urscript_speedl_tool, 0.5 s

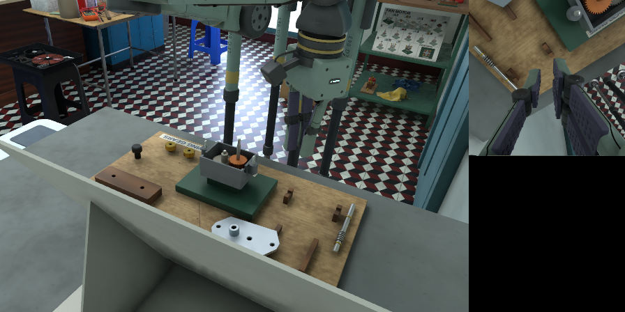R 124 306 512, 0 100 1, -44 -1 90, 14. Camera 437, 3 55 83, 100 -5 0

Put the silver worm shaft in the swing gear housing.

speedl(in_tool([-0.133, -0.105, 0.113, 0.00, 0.00, -1.02]), a=5)
rq_move(224)
